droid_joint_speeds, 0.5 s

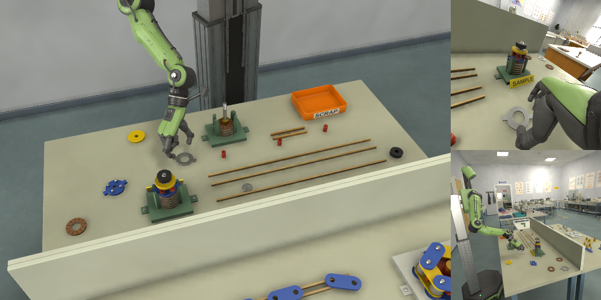R joints -27 45 96 -51 105, 339 -486 835, 26 9 -96, 32 -95 0, 37, tips 15 11 113, 15 83 114, 6 44 74, -10 41 66. Torso joints 832. Base. Camera 1143 -865 1749, -58 39 -72, 57 82 -1

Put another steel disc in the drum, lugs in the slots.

[0.13, -0.14, -0.27, 0.29, -0.31, 0.62, 0.000, 0.000, 0.000, 0.000, 0.000, 0.000, 0.000, 0.000, 0.000, 0.000, 0.000, 0.000, 0.000, 0.000, 0.000, 0.000]
